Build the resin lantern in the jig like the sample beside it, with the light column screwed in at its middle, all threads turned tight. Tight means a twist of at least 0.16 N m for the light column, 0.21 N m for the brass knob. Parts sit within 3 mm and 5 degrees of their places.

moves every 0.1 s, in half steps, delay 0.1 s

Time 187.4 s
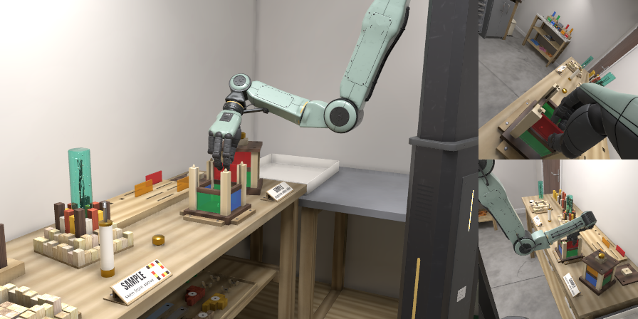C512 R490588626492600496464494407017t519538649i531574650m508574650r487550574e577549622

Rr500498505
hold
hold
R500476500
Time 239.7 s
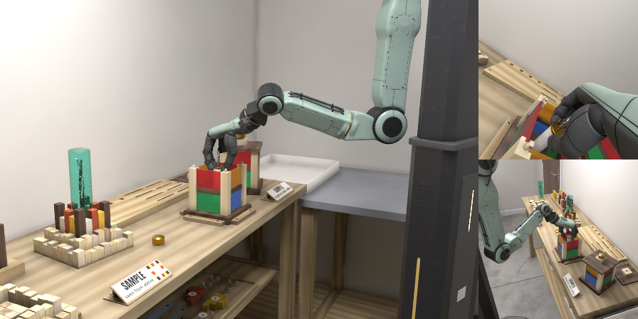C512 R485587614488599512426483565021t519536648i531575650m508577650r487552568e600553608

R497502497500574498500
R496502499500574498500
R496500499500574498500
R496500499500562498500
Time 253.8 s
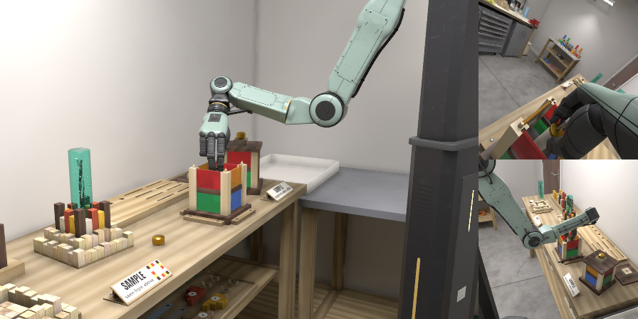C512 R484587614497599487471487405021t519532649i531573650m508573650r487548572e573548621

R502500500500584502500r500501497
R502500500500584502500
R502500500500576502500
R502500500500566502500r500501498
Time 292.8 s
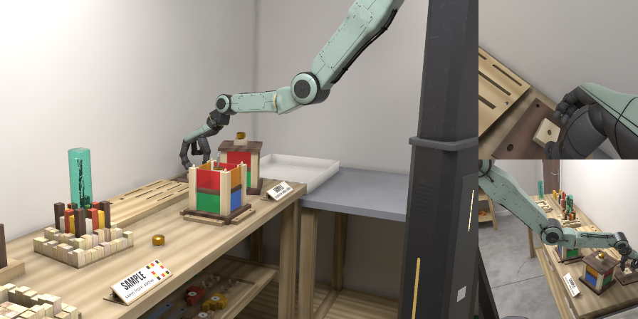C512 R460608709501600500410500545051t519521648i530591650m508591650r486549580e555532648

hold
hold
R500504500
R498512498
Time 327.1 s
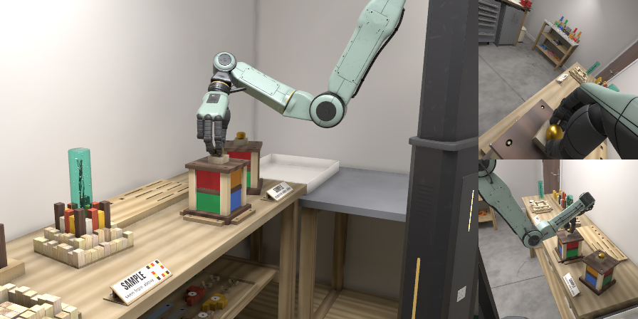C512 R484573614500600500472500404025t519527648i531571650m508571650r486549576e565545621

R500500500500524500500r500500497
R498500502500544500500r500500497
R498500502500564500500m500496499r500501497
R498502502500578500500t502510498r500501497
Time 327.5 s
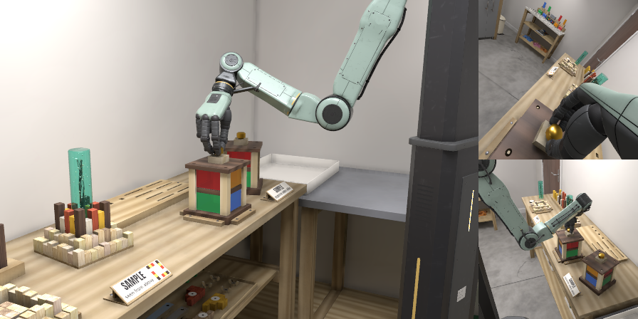C512 R484573614500600500443500418024t519527649i531571650m508570650r486549573e573548618

R499502504500580500500t502511498i499493498m500495498r500501497
R499502504500578500500t502512498r500501497
R498502502502576502500i498492498
R501500504502574502500r500501498
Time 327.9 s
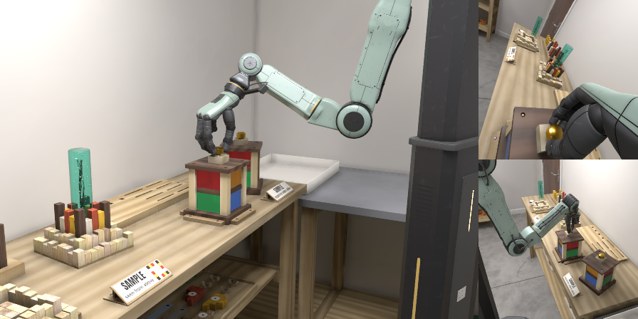C512 R483573615501600499406500465023t519528649i532570651m508570650r486550569e586552613

R501500504502570502500r500501498
R501502504502568500500
R501502504500568500500
R501502504500568500500
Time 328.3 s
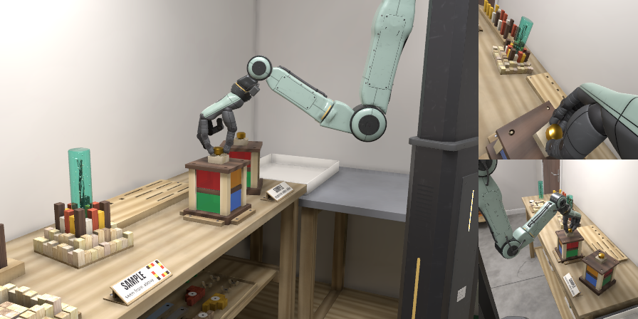C512 R483573615500600499402500519024t519528649i531570651m508570650r486551567e591553609

R503502503502570500500
R502502502502570500500
R500500502502572500500
R503502503500576500500
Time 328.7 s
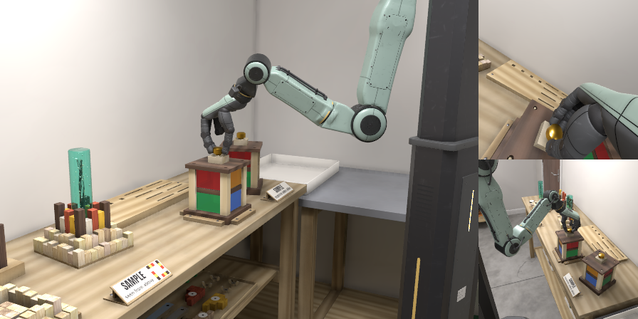C512 R484573616500600500426500567024t518528649i531570651m508570650r486551567e587552607

R503502503500580500500t504512498
R502500502502572498500
R502500502502556498500
R500500500500534498500
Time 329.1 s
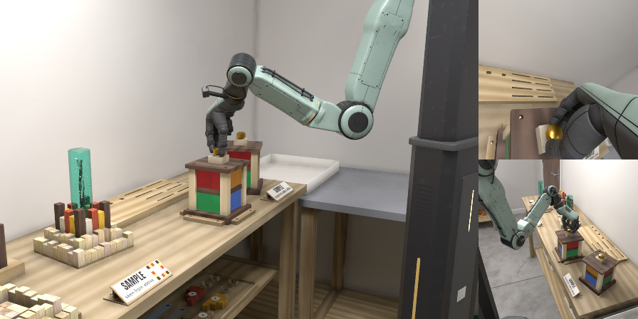C512 R484573616500600500471499596024t519527649i531570651m508570650r486551567e576549603

R500500500
hold
Rt503511498i499493498m499496499
R498500500500500500500t502509499i499494498m500497499
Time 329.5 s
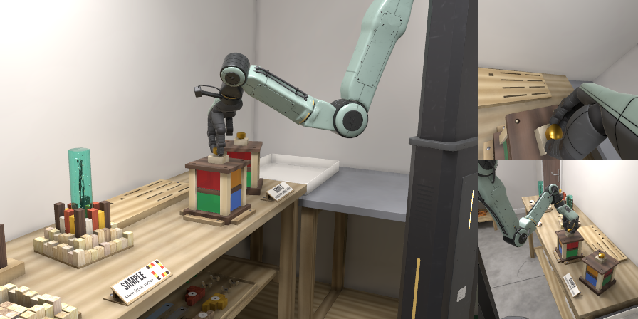C512 R484573616500600500476500597024t519527649i531570651m508570650r486551567e574549603

Rt501504499i499497499m500499499
R500502500500498500500t501500500i499500500m501500500
Rt501500500i500501500m500501500
R500500500500496500500t500499500i500501500
R498500500500486500500i500501500m500501500
R498500498500470500500t500499500i500502500m500502500
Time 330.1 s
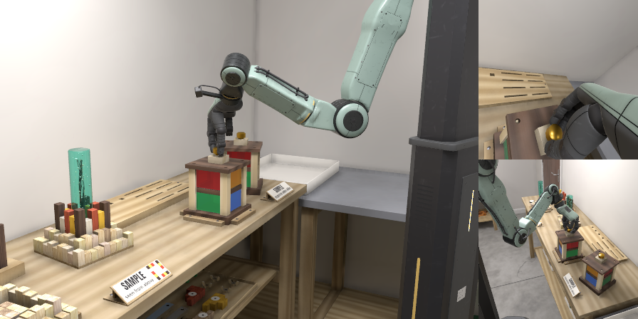C512 R484573616500600500473500596027t519525649i531572651m508571650r486551567e575549603

R498500498500450500500t500496500i500505500m500507500r500499501
R498500498500430500500t500494500i500510499m500515499r500498506
R498498498498422500500t500493500i500514499m500515500
R500498498498424502500t500497500m500509500r500499507
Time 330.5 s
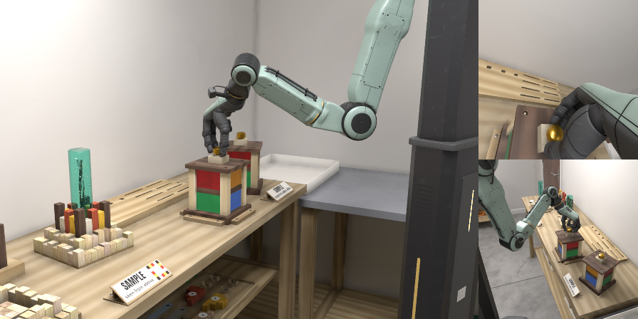C512 R484573616501600500434501576041t519521649i531579650m508582650r486550570e585552606

R498500498498428502500t500501500r500499507
R498500498500430502500r500499506
R500500498500430502500t500503500
R499500496498430500500t500503500
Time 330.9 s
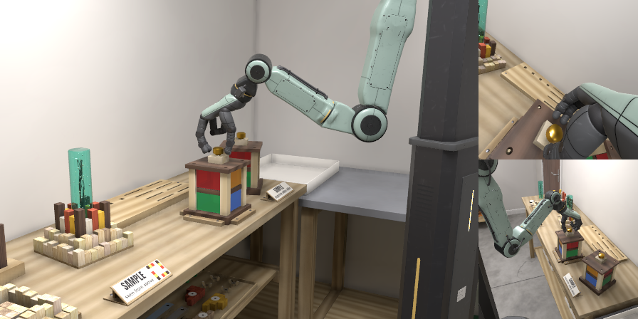C512 R483573615501600501404500529048t519520649i531588650m508588650r486548579e591553609

R500500498498430500500t500503500r500500501
R500500498498430500500t500503500
R502500498498430500500
R502500498498428500500
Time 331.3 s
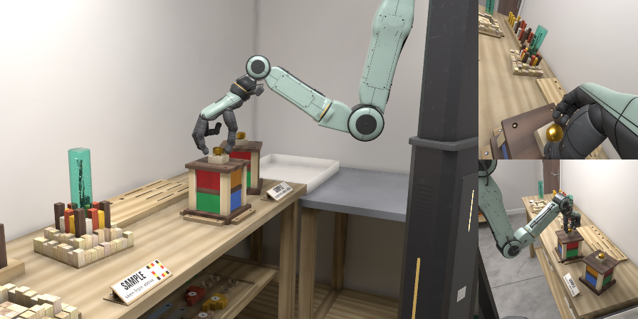C512 R483573615500600500403500475045t520524649i531588650m508588650r486548580e587552612

R502498498500424500500
R502500498500420498500
R502500498500418498500
R502500500498422498500
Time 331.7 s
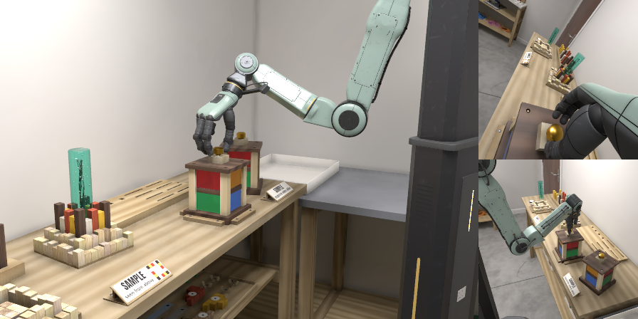C512 R484573614499600501434500425044t520524649i531588650m508588650r486548580e574548618

R502500500498436498500
R502498500500454498500
R502498500500478498500
hold
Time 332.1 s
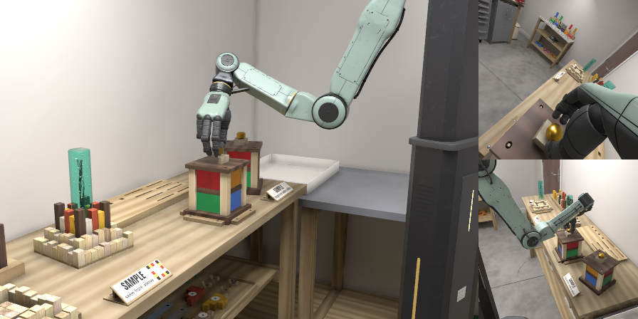C512 R484573614499600500472500404044t520524649i531588650m508588650r486548580e565545621

R502500500
hold
hold
Rt500501500i500499500
Rt500505500i500496500m500496500
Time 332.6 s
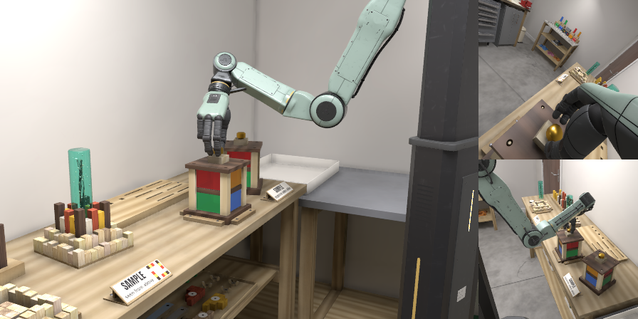C512 R484573614500600499472499404044t520524649i531588650m508588650r486548580e565545621

Rt500506500i500494500m500495500
Rt500506500i500494500m500495500
Rt500500499i500494500m500495500
Ri500494500m500495500
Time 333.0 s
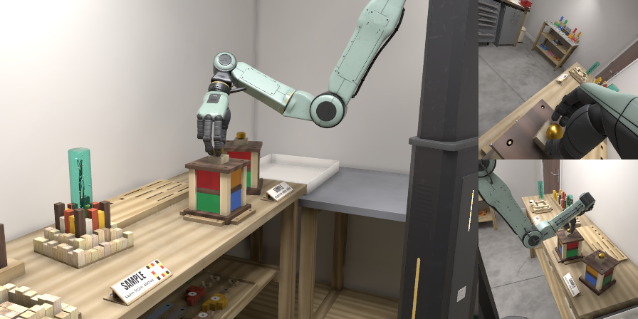C512 R484573614500600499472500404034t520528649i531581650m508582650r486548580e565545621

Ri500494500m500495500
Ri500494500m500495500
Ri500494500m500495500
Ri500494500m500495500
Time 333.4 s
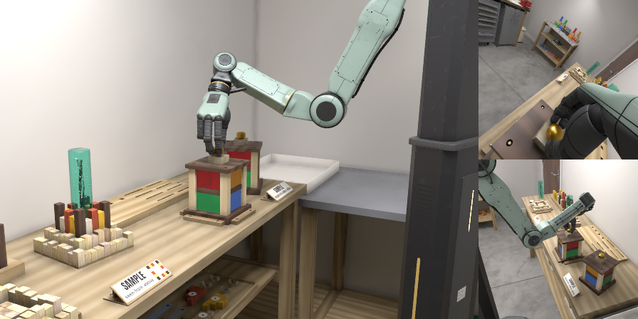C512 R484573614500600499472500404029t519526648i531573650m508575650r486548580e565545621

Ri500494500m500495500
Ri499499499m500495500
Rm500498500
Rt500506500i499496499m500499499r500500499
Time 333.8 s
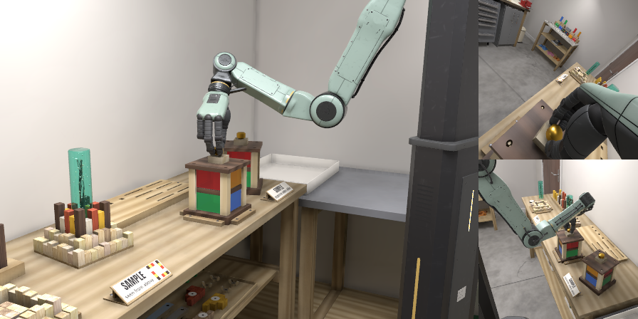C512 R484573613500600499472499404027t519526648i531572650m508571650r486548580e565545621

Rt501510499i499493499m500498498r500500497
Rt501509499r500500496
Ri499493498m500496498
R500500500502510500500t500508499r500500496
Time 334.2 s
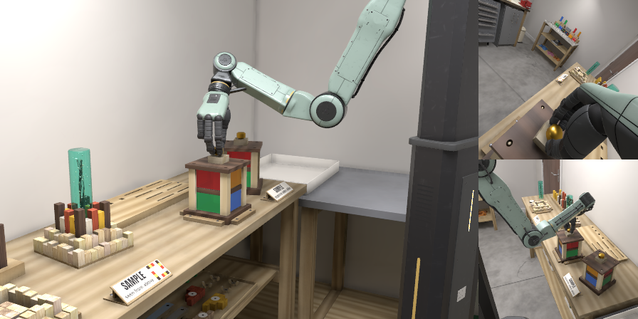C512 R484573613500600499472499404025t520527649i531571651m508572650r486548576e565545621

R498500502502528500500t500509499
R498500502500550500500m499496499r500500497
R498500502500572500500t501510498r500501497
R498502502500580502500t502511498i499493498m499495499r500501497
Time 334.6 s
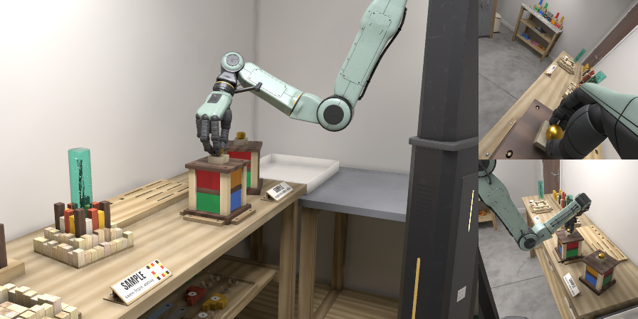C512 R484573614501600500439501421024t518528649i531570651m508572650r486548572e574548618

R497502505500578502500i498492498m500495498r500501497
R499500504500578502500t503511498r500501497
R498502502502576502500t502511498m500495498r500501498
R498502502502572502500r500502498
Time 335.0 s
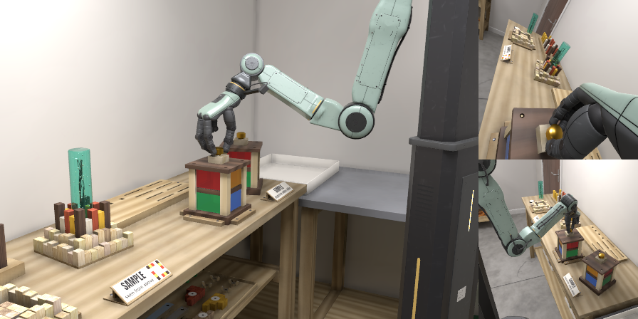C512 R483573614500600500405500470024t519528649i531570651m508571650r486550568e587552612

R501502504500570500500
R501502504500568500500
R501500504502568500500
R501502504502568500500
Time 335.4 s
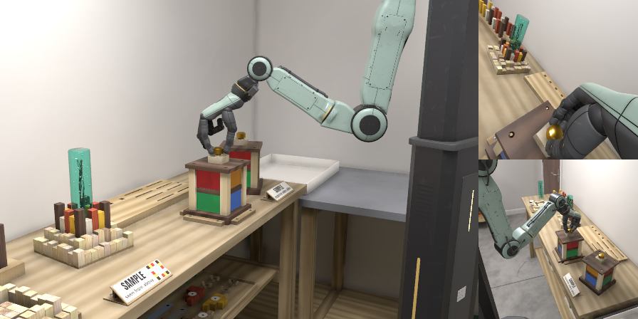C512 R483573615500600500403500523024t519528649i531570651m508571650r486552567e591553609

R501502504500568502500
R503500503500570502500
R503500503502572500500
R500502502502578498500
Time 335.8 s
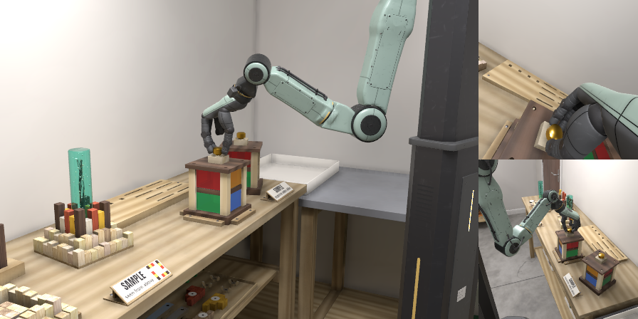C512 R484573616499600500429499570024t519528649i531570651m508571650r486552567e587552606

R502502502500580498500
R502500502500566500500
R502500502502548500500
R500500502502528498500
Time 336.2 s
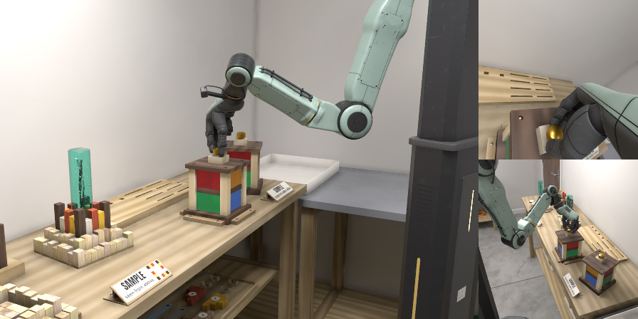C512 R484573616499600501472499596024t519528649i531570651m508571650r486552567e576549603

hold
hold
hold
hold
R500500500500498500500t502507499i499496499m500498499
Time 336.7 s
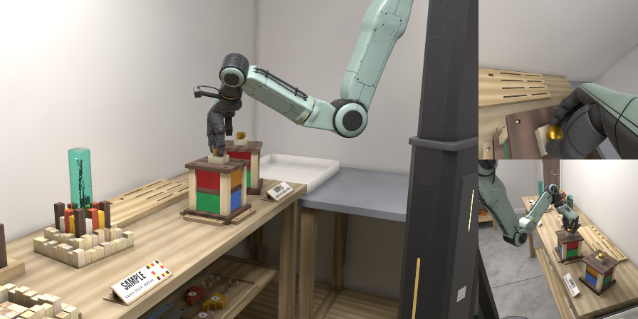C512 R484573616500600501476499597024t518528649i531570651m508571650r486552567e574549602

Rt500501500i500499500m500499500
R500500500500498500500t500499500i500501500m500501500
R500502500500494500500
R500502500500480500500t500499500i500501500m500501500
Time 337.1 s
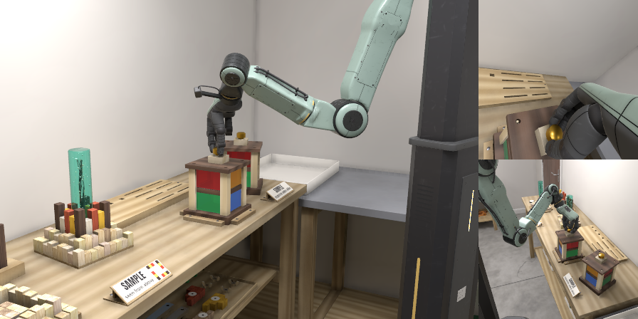C512 R484573616500600501473499596027t518526649i531571651m508572650r486552567e575549603

R498500500498462500500i500501500m500502500
R498500498498442500500t500496500i500505500m500505500
R500500498500426500500t500494499i499510499m500512499r500498505
R500500498500422500500t501493500i499515499m500514500r500499506
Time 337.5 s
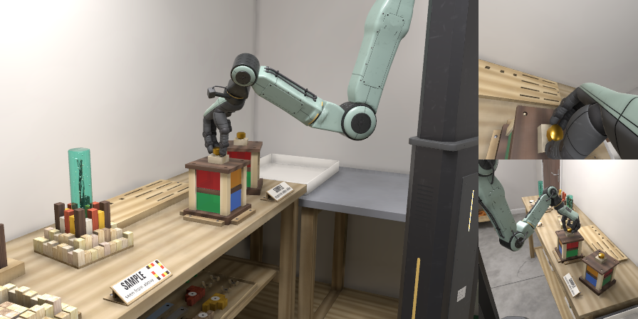C512 R484573616501600501436500577035t518522649i531576651m508578650r486551568e584551606

R498500498498426500500t501496500m500510500r500499508
R498500498498428502500t501500500r500499507
R498500498498430502500t500502500
R500500498498432500500t500503500r500499504
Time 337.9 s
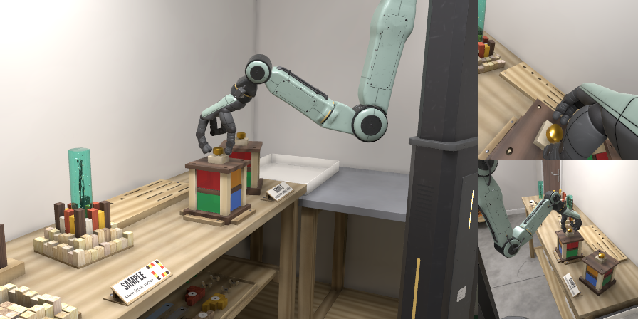C512 R483573615501600501405500530049t519520649i530588650m508588650r487549578e591553609

R500498498498432500500t500503500
R499500496500432500500t500503500
R499500496500432500500t500503500
R500500498498430500500
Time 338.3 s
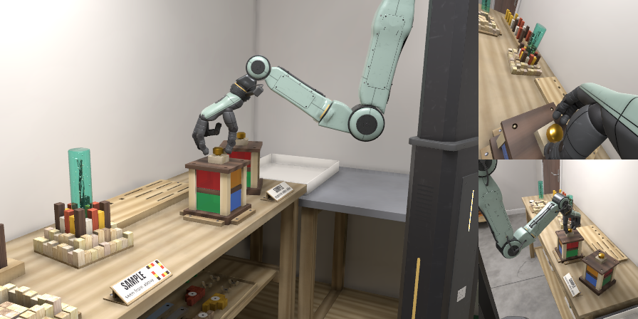C512 R483573614500600501402501478046t519523649i530588650m508588650r487549580e588552611

R502500498498426498500
R502500498498422498500
R502500500498420498500
R502500500500418498500
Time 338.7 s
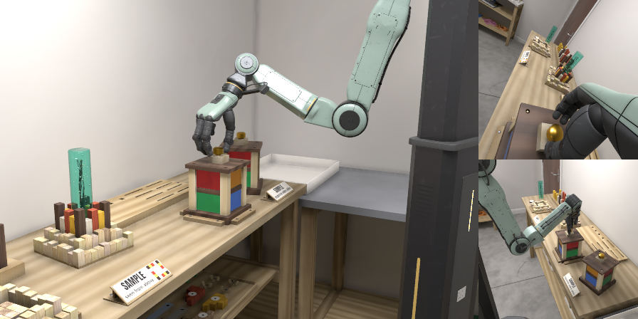C512 R484573614500600500432500427045t519524649i530588650m508588650r487549580e577549617

R502498500500426498500
R502498500500442498500
R502500500500462498500
R502500500500484498500
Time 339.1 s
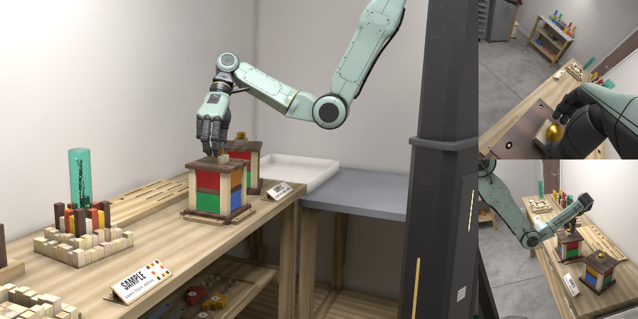C512 R484573614500600501471500404045t519524649i530588650m508588650r487549580e565545621

hold
R502498500500500500500
hold
Rt500503500i500496500m500497500
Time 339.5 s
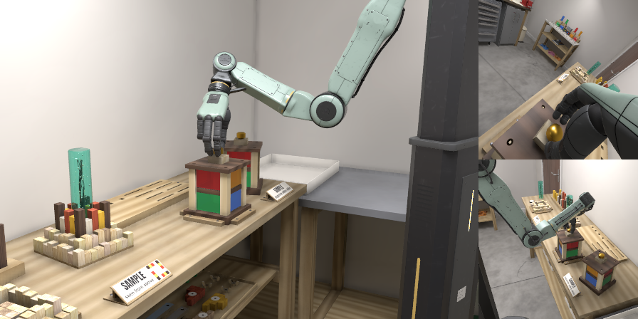C512 R484573614500600500473500404044t519524649i530588650m508588650r487549580e565545621

Rt500505500i500494500m500495500
Rt500505500m500495500
Rt500505500i500494500m500495500
Rt500499500i500494500m500495500
Ri500494500m500495500
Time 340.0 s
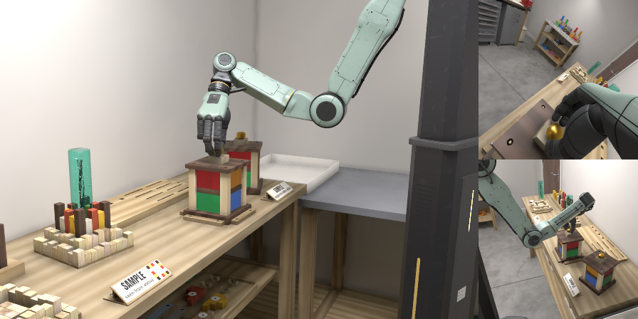C512 R484573614500600500472500404034t519528649i530580650m508581650r487549580e565545621

Ri500494500m500495500
Ri500494500m500495500
Ri500494500m500495500
Ri500494500m500495500
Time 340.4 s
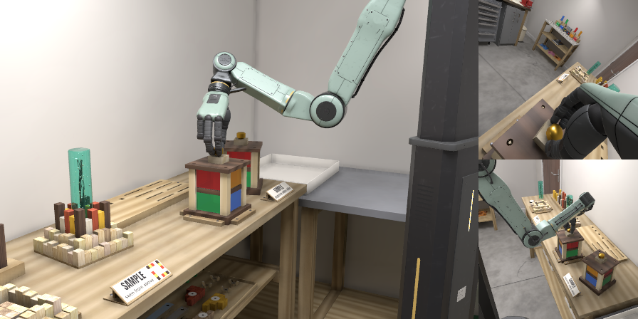C512 R484573614500600500472500404029t519526649i530573651m508575650r487549580e565545621

Ri500499499m500495500
Rm500495500
Rt500506499i500495498m500499499
Rt501510498i499493498m500498498r500500497
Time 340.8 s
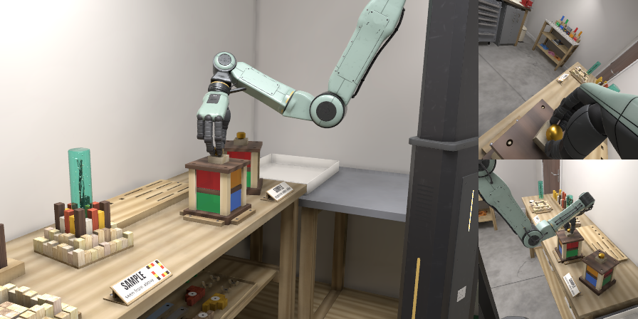C512 R484573613500600500472500404027t519526649i531572650m508571651r487549580e565545621

R500502502500508500500t501511498i499493499r500500496
R498500502500526500500t501509499
R498500500500546500500t501509499m500496499r500500497
R498502500500566500500i499493498m500496498r500500497
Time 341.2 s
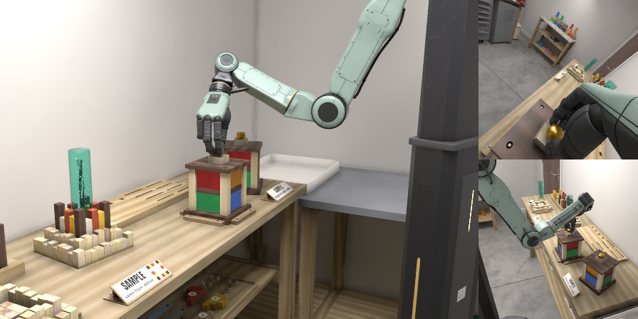C512 R484573614500600500459500409025t519528649i531571651m508572650r487549576e570547619

R498502502500578500500t501511498i499493498m500495498r500500497
R499500504500580502500t502512498i499493498r500501497
R499502504500580502500m499495498r500501497
R498502502502576502500r500501497
